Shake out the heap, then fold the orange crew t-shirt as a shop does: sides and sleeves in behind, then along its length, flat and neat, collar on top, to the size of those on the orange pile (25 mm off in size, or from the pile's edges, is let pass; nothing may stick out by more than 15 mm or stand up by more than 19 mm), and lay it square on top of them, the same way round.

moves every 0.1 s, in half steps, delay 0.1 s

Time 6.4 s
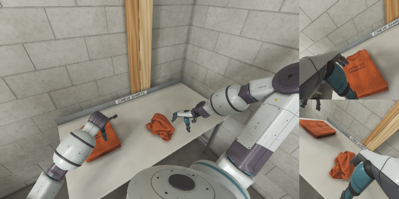C537 R560694428500600500433500574119t521486652i530630654m506630655e623555349 L415690405500600500568500427119t522514652i530370654m506370654e382672289

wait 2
B500497499
B499494499
B499491498
B499489497
B499486497
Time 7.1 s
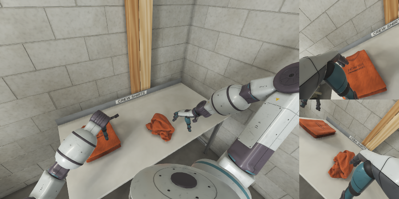C537 R563694430501600500433500575119t521486652i530630654m506630655e624555350 L417690407500600500568500426119t522514652i530370654m506370654e384672290

B498483496
B498480496
B498477495
B498475495
B497473494
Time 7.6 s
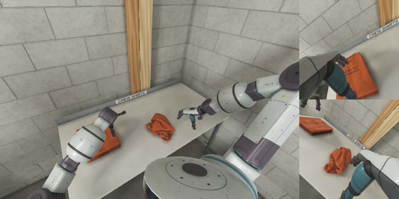C537 R574694435501600500434500576119t521486652i530630654m506630655e633555354 L428690415500600500567500425119t522514652i530370654m506370654e392672298

B497471493
B497469493
B497467493
B496466492
B496464491
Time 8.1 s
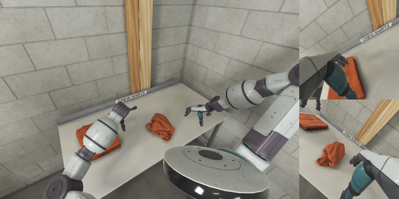C537 R591694444500600500436500577119t521486652i530630654m506630655e648555361 L444690427500600500565500424119t522514652i530370654m506370654e405672311

B496462491
B496461492
B496460491
B496460491
B496459491
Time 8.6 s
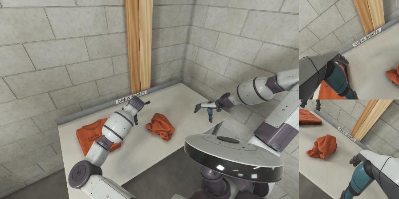C537 R614694454500600500439500579119t521486652i530630654m506630655e668555369 L467690443500600500562500422119t522514652i530370654m506370654e423672327

B496459491
B496458490
B496458490
B496459491
B496459491
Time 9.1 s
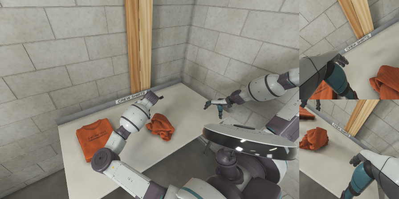C537 R638694465500600500442500581119t521486652i530630654m506630655e689555378 L491690458500600500559500420119t522514652i530370654m506370654e443672344

B495460491
B496461491
B496462491
B496463492
B496464492
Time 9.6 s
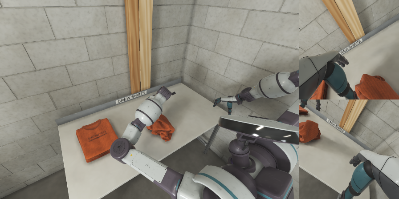C537 R661694473500600500444500583119t521486652i530630654m506630655e710555385 L514690472500600500557500418119t522514652i530370654m506370654e463672360

B497466492
B497468493
B497470494
B497471494
B497474494
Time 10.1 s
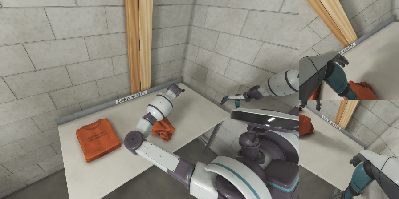C537 R681695480500600500446500584119t521486652i530630654m506630655e727556391 L533690482500600500555500416119t522514652i530370654m506370654e480672372

B498476494
B498479495
B498481496
B498484497
B499487497
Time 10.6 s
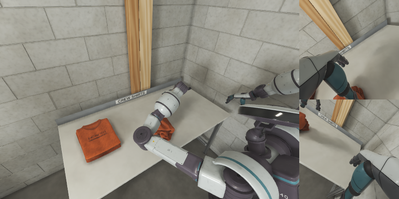C537 R694695485500600500448500585119t521486652i530630654m506630655e739556395 L547690489500600500553500415119t522514652i530370654m506370654e492672380

B499490497
B499493498
B500495499
hold
hold
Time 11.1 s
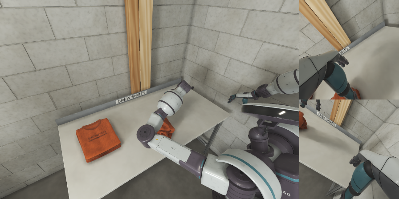C537 R699694486500600500449500586119t521486652i530630654m506630655e745556396 L552690492500600500552500415119t522514652i530370654m506370654e497672384

hold
hold
hold
hold
hold
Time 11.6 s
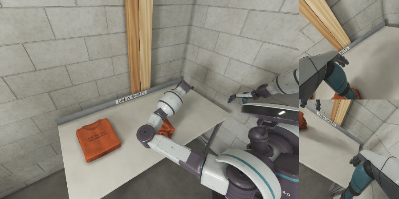C537 R699694486500600500449500586119t521486652i530630654m506630655e745555396 L551690492500600500552500415119t522514652i530370654m506370654e497672384

hold
L500500497
L499500483502504501500t500499500i500501500
L499500465504508501500t500495501i500503501m500502500
L494502445504512501500t500499500i500503501m500501500
L493502434504514501500t500498501i500505501m500505500
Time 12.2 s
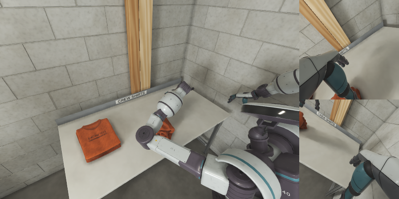C537 R699695486500600500449500586119t521486652i530630654m506630655e745555396 L551690489499600501550501413119t522511652i530372654m506370654e495673381

L491504427506516502500t500496501i500505500m500505500
L492506425506516502500t500491501i500505500m500506500e460510424
L492506425506518502500t500490500i500506499m500507500e461508419
L491506427504518501500t499491500i500505500m500509500e464508419
L490510428504518501500t499491500i500506500m500510500e468510418
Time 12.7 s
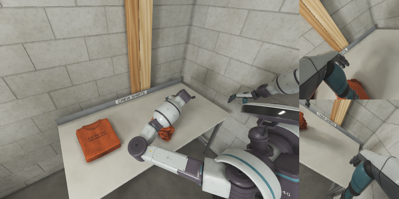C537 R699694486500600500449500586119t521486652i530630654m506630655e745556396 L549691470497600508537508407102t522502654i530381655m506378654e484676363

L489510433504518501500t500496500i500506500m500510500e472510416
L489512436506518502500t500495500i500508500m500510500e474508413
L489514438507516501500t500496500i500509500m500505500
L488516440506516500500t500493500i500510500m500505500
L485514443504518501500t500491500i500505500m500506500
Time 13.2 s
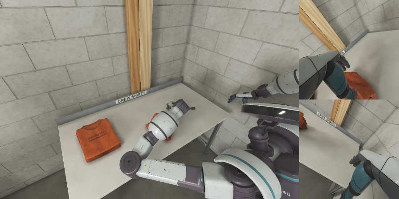C537 R699694486500600500449500586119t521486652i530630654m506630655e745556396 L546693453497599514522514403079t521493654i530392655m506393654e477679341

L486518446504516501500t500490500i500505500m500505500
L486522449504514501500t500491500i500505500m500505500
L486534451503512500500t500498500i500505500m500505500
L484542455501510498500t500498500i500505500m500505500
L484552457501510498500t500497500i500505500m500505500
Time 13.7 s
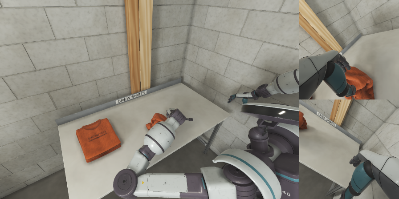C537 R699694486500600500449500586119t521486652i530630654m506630655e745556396 L542699439498598519508519402058t521481654i530402655m506401654e473680318

L485558459503510500500i500505500m500505500e503494419
L486560464503508500500t500496500i500505500m500505500
L486554470501508498500t500496500i500505500m500505500
L489546475501506498500t500495500i500504500m500505500
L491534482500504500500t500495500
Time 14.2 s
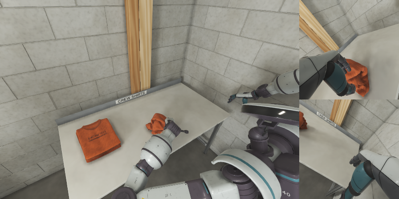C537 R699694486500600500449500586119t521486652i530630654m506630655e745556396 L538713429500598520500520402046t521476654i530410655m506409654e473679298

L495520490500502500500t500495499i500503500
Lt501492498i500506499m500503499
Lt500499500i501500500m499500500
Li500498500m500499500
L500502503t499503501
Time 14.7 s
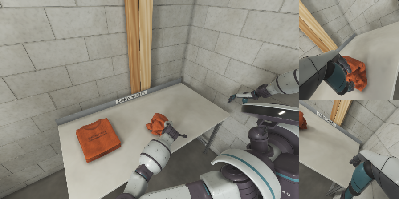C537 R699694486500600500449500586119t521486652i530630654m506630655e745555396 L537718427500598521498521402033t522468652i530416654m506414654e474679293

L499512507
L501524514m500501500
L500536521
L499544526
L498548527
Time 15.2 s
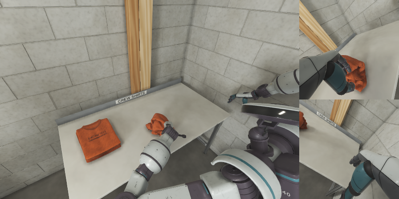C537 R699694486500600500449500586119t521486652i530630654m506630655e745555396 L537722430500598521498521402037t521471653i530413654m506413654e475683296

L501546527t500499500i500501500
L501544524
L499544520e504520514
L500540516
L498534514
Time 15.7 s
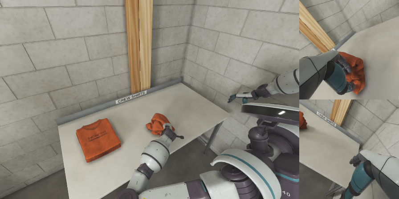C537 R699694486501600500449500586119t521486652i530630654m506630655e744555396 L537734436501598520498520402036t521470653i530414654m506414654e476690301

L501530511
L499526507
L499520504
L500514503
L500508503
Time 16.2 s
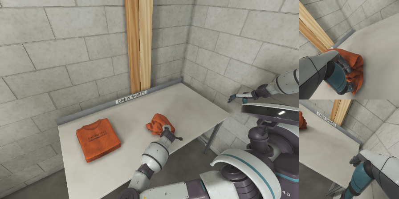C537 R699694486500600500449500586119t521486652i530630654m506630655e744555396 L537742439500598521498521402036t521470653i530414654m506414654e477694302

hold
hold
Lm500500501
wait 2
Lt500497500i500501501m500503500
Lt500494500i500504501m500506500
Li500505500m500506500
Lt500495500i500507500m500506500
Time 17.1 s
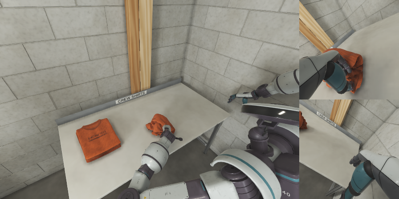C537 R699694486500600500449500586119t521486652i530630654m506630655e744556396 L537742439500598521498521402028t521466654i530417655m506418655e478694303

Lt500495500i500507500m500506500
Lt500495500i500507500m500506500
Lt500495499i500508499m500506499
Lt500495499i500508499m500506499
Lt500495500i500507500m500506500
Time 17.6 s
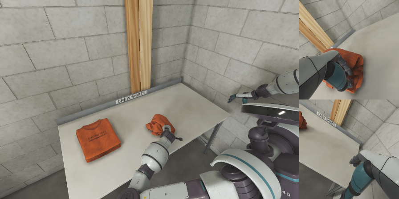C537 R699694486500600500449500586119t521486652i530630654m506630655e744555396 L537743439500598521498521402011t522459653i529428655m506427655e478694303

Li500505500m500505500
Lt500497500i500506500m500505500
Lt500495500i500507499m500506500
Lt500495500m500505500
Lt500495500i500504499m500505500
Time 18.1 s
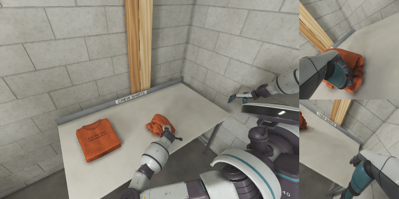C537 R699694486500600500449500586119t521486652i530630654m506630655e744555396 L537743439500598521498521402000t522454654i530436655m506436655e478694303

Lt500493499
Lt500492499
Lt500495499i500504499m500502499
Lt501486495i500510496m500505497
Lt502478492i499515494m501508496
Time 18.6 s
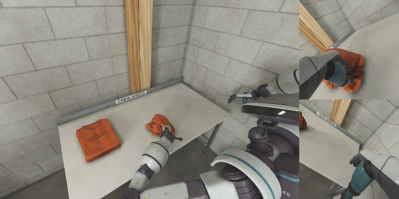C537 R699694486500600500449500586119t521486652i530630654m506630655e744555396 L537743439500598521498521402000t521451654i530438655m506438655e478694303

Lt503473489i498518492m501510495
hold
hold
Li493513494
hold
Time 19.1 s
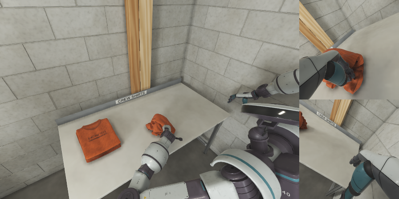C537 R699694486500600500449500586119t521486652i530630654m506630655e744555396 L537743439500598521498521402000t521444652i536442653m506442654e478694303

Li495515493
hold
hold
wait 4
L500492500
L501484498
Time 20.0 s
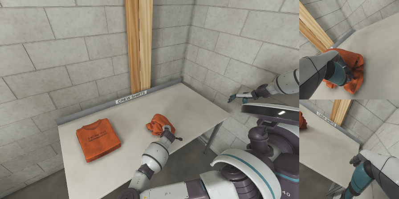C537 R699694486500600500449500586119t521486652i530630654m506630655e744555396 L537743439500598521498521402000t519443652i531439655m505440654e478694303

L500474497
L498466499
L498458499
L498454499
L498450499e490474502
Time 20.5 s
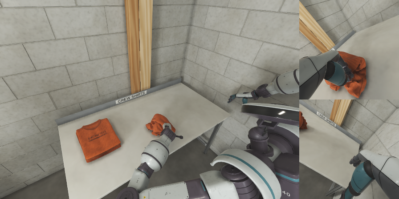C537 R699694486500600500449500586119t521486652i530630654m506630655e744555396 L537735439500598521498521402000t519443652i531439655m505440654e477692303

L498446499503500500500e490472499
L497442500507500501500t503505502i499497500m500495500e494476495
L496440502510498501500e495480493
L495436503511496499500
L493434505511496499500t503499499i499505498m501500499
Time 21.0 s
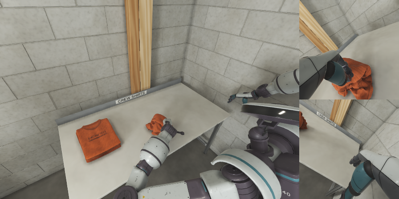C537 R699694486500600500449500586119t521486652i530630654m506630655e745555396 L536721439500597525499525403000t519443652i531435655m505437654e475685302

L491428508510498501500t502500499i499504498m500501500
L489426509510498501500t502503500i500502499m500499500
L489428509508498499500t501504501i500501500m499498501
L491434511508498499500t501504501
L492446509507498501500e495480506
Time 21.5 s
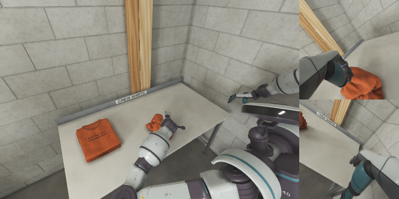C537 R699694486500600500449500586119t521486652i530630654m506630655e745555396 L534702441500594534501534406000t519444651i531435655m505437654e473681302

L494458508506498500500t501504500i501500500
L496476505503498500500m499498501
Lt501503500i500499500m499498501
hold
Lm501500500
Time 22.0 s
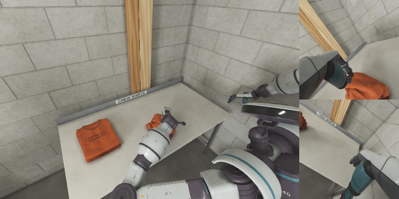C537 R699694486500600500449500586119t521486652i530630654m506630655e745555396 L533693443499593537503537407000t519448651i532435655m504435655e473678304

L500502497t501497499i500502499m501502499
L504510493497500500500t501499500i500501500m501500499
L507518485494502500500t501505501i500496500m501497499
L511528481492502501500t501512502i501489502m500492501
L512534476489502501500t501508502i500494501m500496501
L512538476487502500500t500507501i499494500m500495500
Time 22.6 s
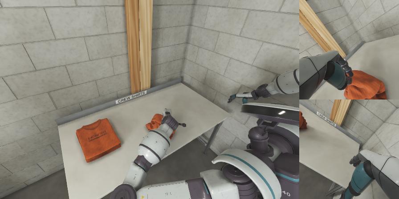C537 R699694486500600500449500586119t521486652i530630654m506630655e745555396 L534697440499594534502534406001t520453652i532431655m505431654e473678302

L512540476486502498500t501502500i499498499
L511542478484502500500t501505500i499495499m500494499
L511544481484502500500t501502500i499498500m500498500
L510544485484502500500t500504500i499496500m500496500
L508544488484502500500t500503501e499504510
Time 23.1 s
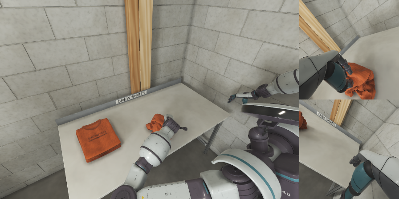C537 R699694486500600500449500586119t521486652i530630654m506630655e745555396 L537707434499597522500522403016t521461652i531424655m505424654e473679302

L506542492486502498500t501505501i500495500m501494500e500502513
L507540495486502498500t501502501i500499500m501498501
L504542498487502500500t501504500i500496500m500496500
L500542500489502501500t500506500i500494500m500494500
L500544506t500509500i500491500m500490500
